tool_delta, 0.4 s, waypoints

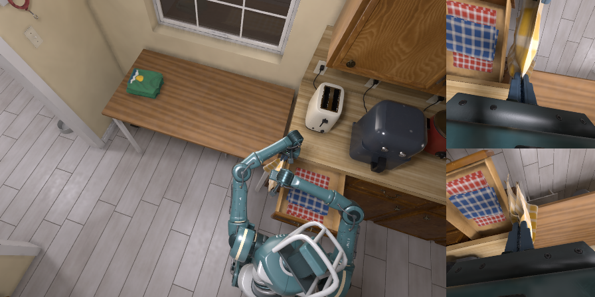R 310 1185 381, 10 95 28, -93 -1 35, 3. L 351 1203 499, -4 99 -10, -93 0 36, 4. Base. Camera 2278, 2 91 42, 100 -2 0

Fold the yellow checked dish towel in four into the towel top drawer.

R516498542500500500502 L497499545499500499502 B500500500
